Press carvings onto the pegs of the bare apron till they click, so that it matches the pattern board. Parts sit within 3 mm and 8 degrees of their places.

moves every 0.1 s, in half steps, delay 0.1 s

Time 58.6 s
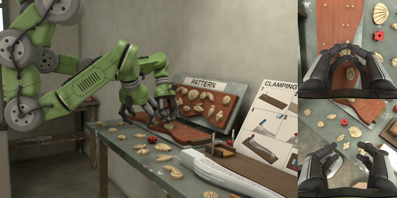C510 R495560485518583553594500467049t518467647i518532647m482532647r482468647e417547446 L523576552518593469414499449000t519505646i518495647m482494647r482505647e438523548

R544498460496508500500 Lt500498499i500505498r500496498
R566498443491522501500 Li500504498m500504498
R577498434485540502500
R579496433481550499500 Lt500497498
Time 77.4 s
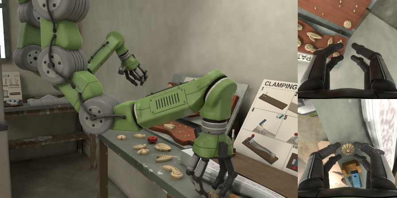C510 R541588419500600501595500532031t518476646i518523647m482524647r482476647e470546440 L489543619545580540422513561019t519518647i518482647m482482647r482517647e413537552

R498510501
R497508499
R497508499
R498508501
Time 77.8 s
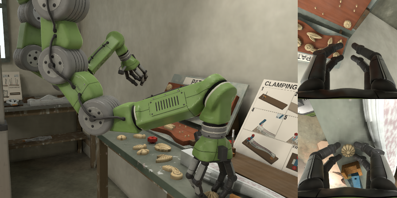C510 R541591419500600501595500532031t518476646i518523647m482524647r482476647e469546440 L489543619545580540422513561019t519518647i518482647m482482647r482517647e413537552

R498508501
R497498499
hold
hold
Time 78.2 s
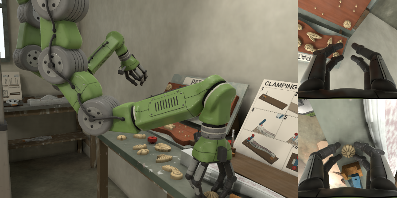C510 R541591419500600501595500532031t518476646i518524647m482524647r482476647e469547440 L489543619545580540422513561019t519518647i518482647m482482647r482517647e413537552

hold
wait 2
Rt500505500i500495500m500495500r500505500
hold
R498498501t500505500i500495500m500495500r500505500
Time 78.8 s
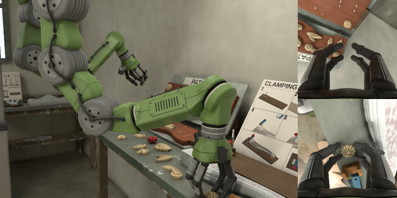C510 R541591419500600501595500532030t518477646i518523647m482523647r482477647e469547440 L489543619545580540422513561019t519518647i518482647m482482647r482517647e413537552

Rt500505500i500495500m500495500r500505500
Rt500505500i500495500m500495500r500505500
Rt500505500i500495500m500495500r500505500
Rt500502499i500496498m500496498r500504498
